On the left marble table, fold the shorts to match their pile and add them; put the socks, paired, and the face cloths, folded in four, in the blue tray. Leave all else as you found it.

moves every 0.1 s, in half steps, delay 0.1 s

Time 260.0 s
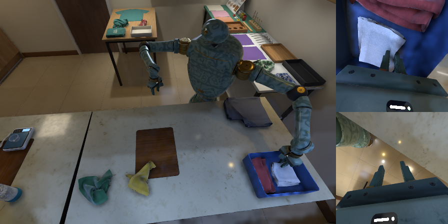C552 R475709468500600500437500422044e454654537 L675735335501599484491516598025e685654410

L500502513
L498502511
L499500508
L500498503
hold
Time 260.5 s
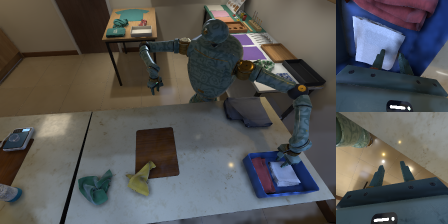C552 R475709468500600500437500422044e454654537 L674736337502599484491516598038e687653411

hold
hold
L500482503
L501464504500500500504
L500442507
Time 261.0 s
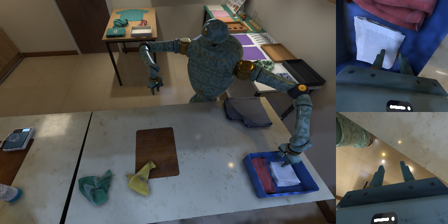C552 R475709468500600500437500422044e454654537 L674732337502599484491516598042e688652412

L500428510
L497422512
L496420511
L493422510
L491424512
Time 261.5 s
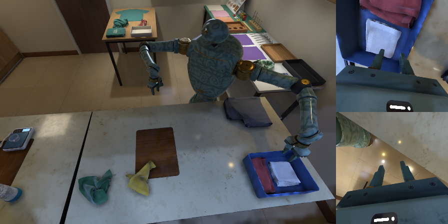C552 R475709468500600500437500422044e454654537 L673712340502599484491516598042e691648418

L492438509
L493456508
L495478504
hold
hold
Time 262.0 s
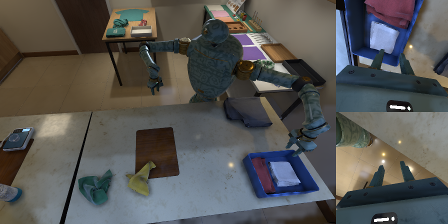C552 R475709468500600500437500422044e454654537 L672702341502599484491516598042e692647419

hold
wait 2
B501498501
B504494502
B508490504
B511486506
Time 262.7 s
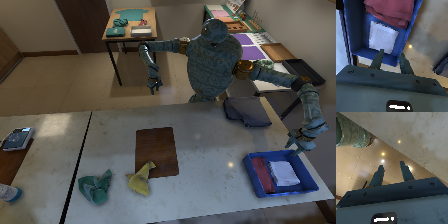C552 R473709468500600500437500422044e453654536 L671702342502599484491516598042e691647420

B513482508
B516478509
B519475510
L498498501 B521472512
B523469514
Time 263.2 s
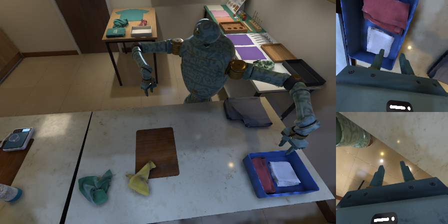C552 R459709464500600500440500420044e436654532 L661702345502599484487516598042e678647424

B525467515
B527465515
B528463515
B529461516
B530461517
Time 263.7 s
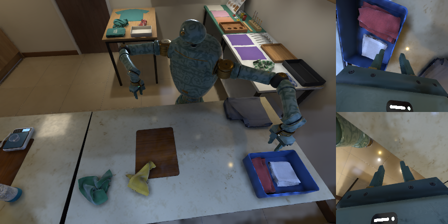C552 R441709458500600500444500417044e417654525 L648702349503599484482516597042e664647429

B531460517
B530460517
B530460517
B529461517
B529463516
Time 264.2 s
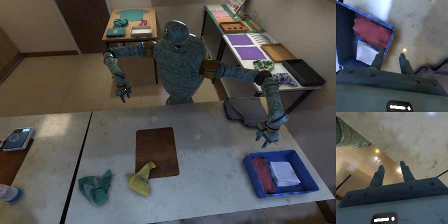C552 R416709448500600500450500413044e384654512 L631702355504599485475516596042e638647435

B527465515
B526466514
B524468514
B521471513
B519474511
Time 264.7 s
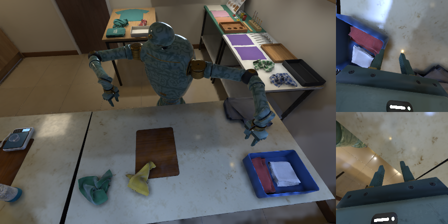C552 R398710439500600500455500411044e363654501 L617702357505599485470516594042e621647438

B517478509
B514481508
B511485506
B508489505
B505493503
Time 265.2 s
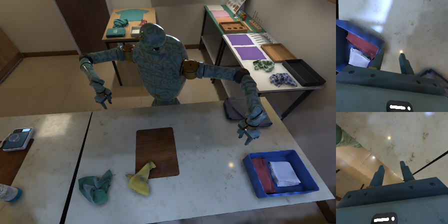C552 R388709434500600500457500410044e353654496 L610702358506599485468516593042e612647439

hold
hold
hold
hold
hold
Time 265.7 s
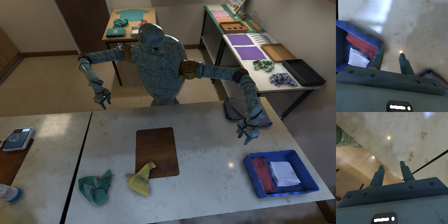C552 R388709434500600500458500409044e351654495 L609702358505599485467516593042e610647439

L482498499500496500500
L463500498500492503500
L441500494501486504500
L423500490499482506500
L408502487499478506500
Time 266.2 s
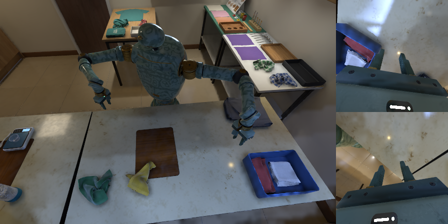C552 R388709434500600500458500409044e351654495 L600702357505599485460515590042e610647438

L402502486499476506500
L396504485500476507500
L396506485500476507500
L398506484500474507500
L398506484500474507500
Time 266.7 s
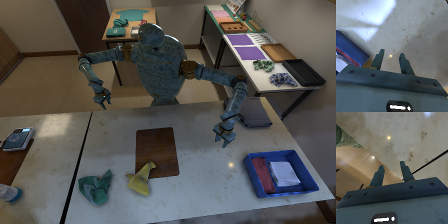C552 R388709434500600500458500409044e351654495 L573703354503599486440513579042e606650427

L395506483500476507500
L397506482502476506500
L397506482502476506500e448522437
L397506482502476506500e445516439
L397508482503476508500
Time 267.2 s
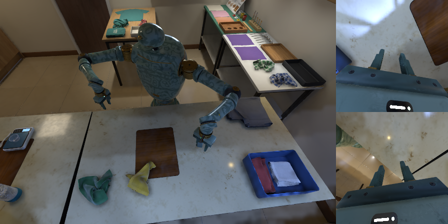C552 R388709434500600500458500409044e351654495 L543705349500599488422508562042e591658408

L397512479505478506500
L398512477505478506500
L399512478503478508500
L399514478502476506500
L402518479502476506500
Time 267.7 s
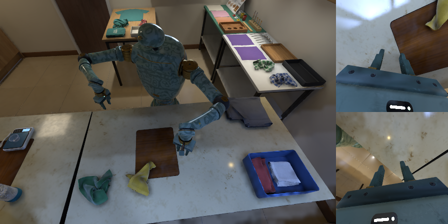C552 R388709434500600500458500409044e351654495 L515709343497600492410501544042e571662394

L403520477505476506500
L406526478506476508497
L416532481506476508500
L430536483505478506500
L446534485504482505500
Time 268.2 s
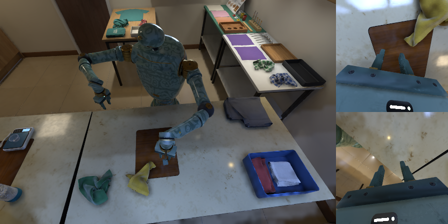C552 R387709434500600500458500409044e351654495 L491717337493600497403494523039e549666387

L462526489502488503500
L481514494501494502500
hold
hold
hold
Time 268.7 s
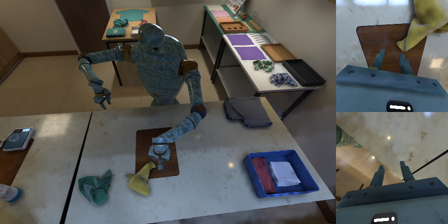C552 R388709434500600500458500409044e351654495 L486721336492600498402493517039e543667387

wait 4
L502498499
hold
hold
hold
L492510499501494502500
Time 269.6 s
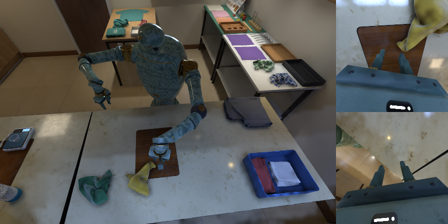C552 R388709434500600500458500409044e351654495 L486721336492600498402493517039e543667387

L480524497501490502495
L474540495503484500500
L471550494504480502500
L476560498503484500500
L483560500503490500500
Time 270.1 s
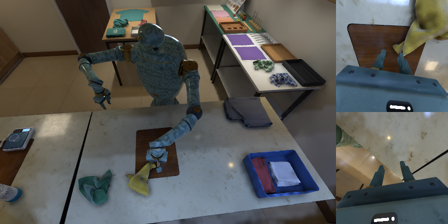C552 R387709434500600500458500409044e351654495 L481728334491600499401491506034e536671387

L490550500500494500500
L494536499500496500500
L500520500500498500500
hold
hold
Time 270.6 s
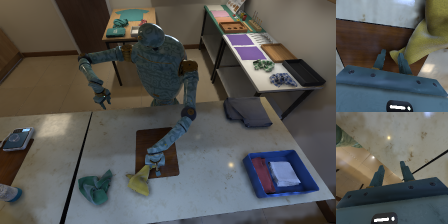C552 R388709434500600500458500409044e351654495 L479740334491600500400491500034e530676388

hold
L500506500
L500512500
L500512503
L501508502500500500493
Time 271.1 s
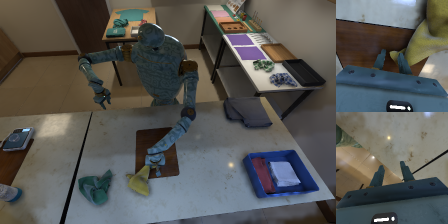C552 R387709434500600500458500409044e351654495 L479742334491600500400491500034e530676389

L500504500
L497500500500500500495
L496498501
L497498502500500500494
L497498502
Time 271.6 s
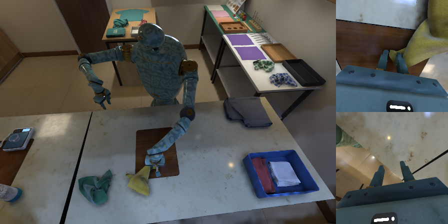C552 R387709434500600500458500409044e351654495 L478743334491600500400491500023e529677389

L496498501500500500495
L496500501
L496500501498500501496
hold
L498498501500500500495
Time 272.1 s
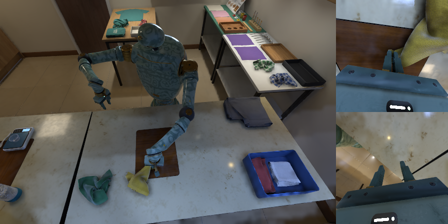C552 R387709434500600500458500409044e351654495 L477743334491600500400491500005e528677389

hold
L496498501
hold
hold
hold
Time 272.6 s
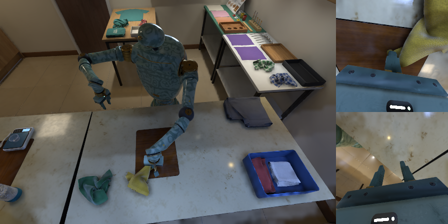C552 R388709434500600500458500409044e351654495 L476743334491600500400491500000e527676389

L503488500
L504478499500500500516
L507480500
L510486503500500500524
L512492503
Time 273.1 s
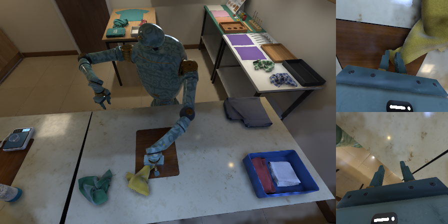C552 R388709434500600500458500409044e351654495 L477740334491600500400491500031e529675388

L514496502
L508500501
hold
hold
hold
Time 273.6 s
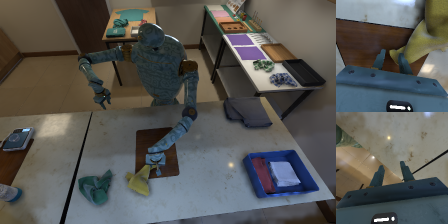C552 R387709434500600500458500409044e351654495 L479739334491600500400491500036e531675388

L500510500
L498520501
L498522501
L498518501
L498512501
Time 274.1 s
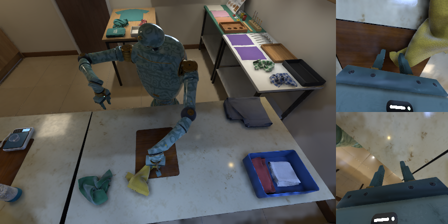C552 R388709434500600500458500409044e351654495 L479744334491600500400491500036e530677389

L500506500
hold
hold
L498502501500500500494
L496500501500500500488
L496500501
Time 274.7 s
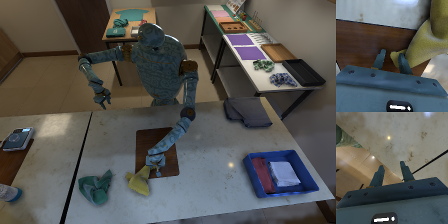C552 R388709434500600500458500409044e351654495 L478744334491600500400491500024e529677389

L496502501500500500492
L496502501
L496502501499500498494
L494502502
L496502501502500499497
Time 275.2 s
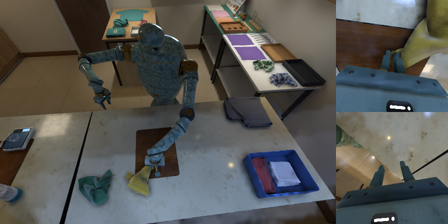C552 R388709434500600500458500409044e351654495 L477744334491600500400491500011e528677389

L496502501
L496502501500500500495
L494502502
hold
L497502502
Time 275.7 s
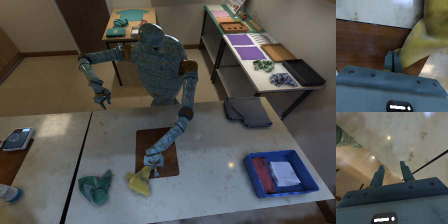C552 R388709434500600500458500409044e351654495 L476744334491600500400491500003e526677389

hold
hold
hold
L504484502500504500500
L507464502499506498500
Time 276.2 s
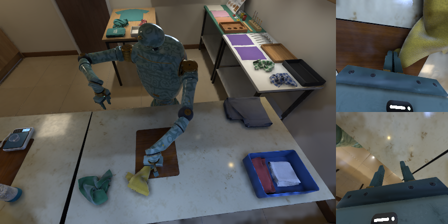C552 R387709434500600500458500409044e351654495 L476743334491600500400491501003e527677389

L511440502496510498500
L513424500495516496500e533462488
L510414500492522496500
L506414501489526496500
L501414502486530498500
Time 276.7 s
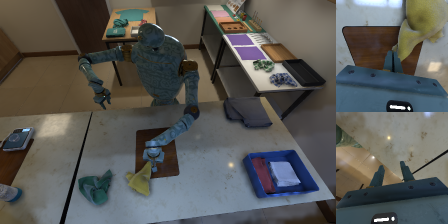C552 R387709434500600500458500409044e351654495 L478726334493600495401494515002e534670387

L497418502483532498500
L495424504483534498500
L495426504483536498500
L492428506482534499500
L492430506482534499500
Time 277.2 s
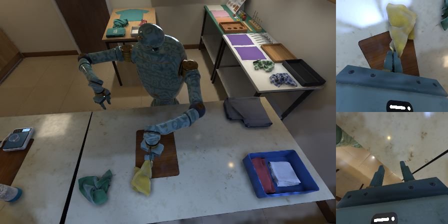C552 R387709434500600500458500409044e351654495 L477703335491598480412501547002e541661385

L490430507482534499500
L490430510482534496500
L490432513482534493500
L489432516484534492500
L489430518484534489500
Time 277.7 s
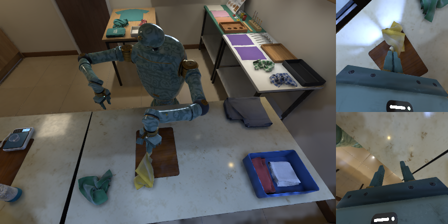C552 R388709434500600500458500409044e351654495 L474687337487594469429513569002e544656385

L488428521484534489500
L488432527484534489500
L486434531483534490500
L482438533483534490500
L482440536484534489500
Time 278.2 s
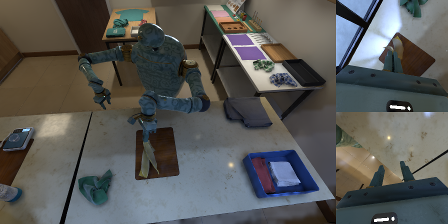C552 R388709434500600500458500409044e351654495 L471668343484590459455530584002e544648385

L482448539486534491500
L480452543486534491500
L479458548486534488500
L476464555486534485500
L472468566485532484500
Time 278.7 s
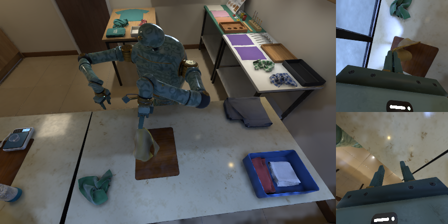C552 R388709434500600500458500409044e351654495 L465655356478585453490546588002e541640386

L469470578487532482500
L467472590487532482500
L465476596488530484500
L463482598491528484500
L465484591491526484500e455464514
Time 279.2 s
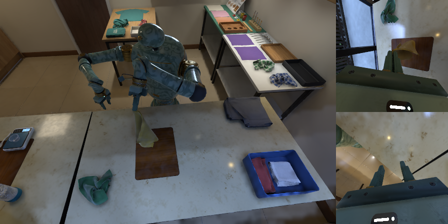C552 R388709434500600500458500409044e351654495 L457649377477583449519555581002e536630388

L472490573492522489500e461474512
L482494553495516494500
L492496529498508497500
hold
hold
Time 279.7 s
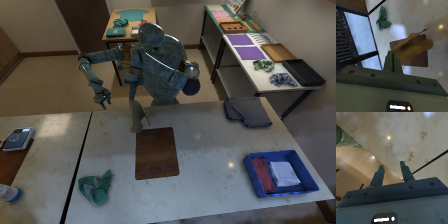C552 R388709434500600500458500409044e351654495 L451647392476582448534558574002e527623391

hold
hold
hold
hold
hold
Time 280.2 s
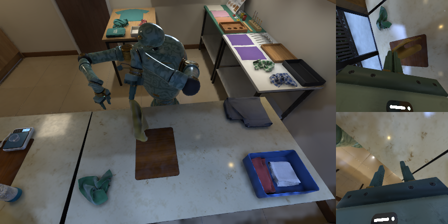C552 R388709434500600500458500409044e351654495 L451647391476582448534558574002e527623391

hold
hold
hold
hold
hold
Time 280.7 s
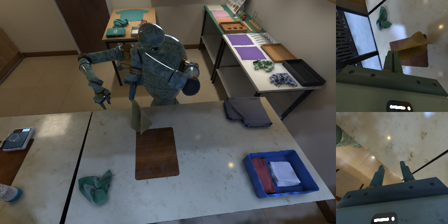C552 R387709434500600500458500409044e351654495 L451647391476582448534558574002e527623391

hold
hold
hold
hold
hold
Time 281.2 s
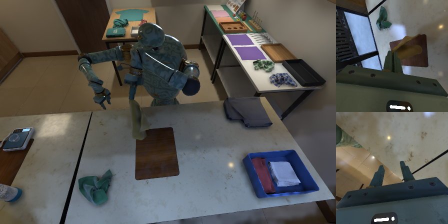C552 R387709434500600500458500409044e351654495 L451647391476582448534558574002e527623391

hold
hold
hold
hold
hold
